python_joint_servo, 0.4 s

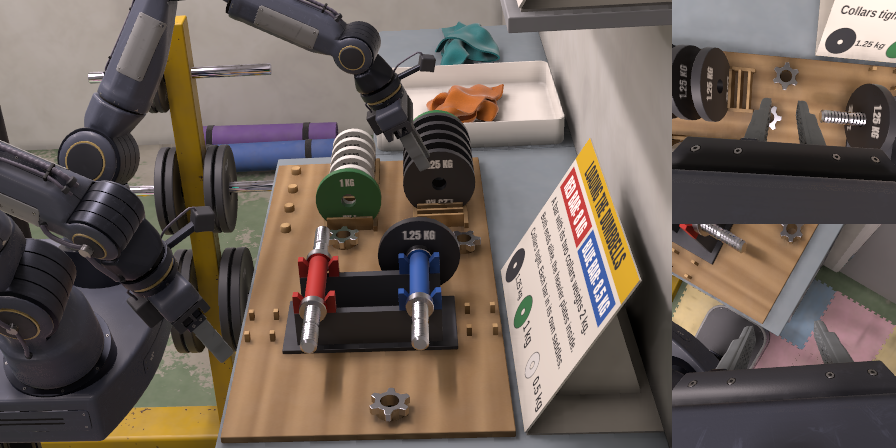R joints 5 -17 -17 121 -1 54 -61, 328 -319 1072, 36 25 -90, 57 -82 -1, 69. L joints -6 28 -7 88 -24 40 12, 599 246 1029, 44 0 -90, 0 -100 0, 29. Torso joints 518. Base. Camera 607 -1432 1853, -8 87 -49, 100 6 -7
right.servo_j([0.093, -0.294, -0.294, 2.106, -0.013, 0.950, -1.057])
right.gripper.move(0.069)
left.servo_j([-0.109, 0.494, -0.119, 1.531, -0.420, 0.695, 0.208])
left.gripper.move(0.029)
torso.move(0.518)
base.move(0.000, 0.000, 0.000)

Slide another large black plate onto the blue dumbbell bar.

right.servo_j([0.093, -0.294, -0.293, 2.106, -0.014, 0.950, -1.056])
left.servo_j([0.170, 0.509, -0.056, 1.434, -0.291, 0.693, -0.110])
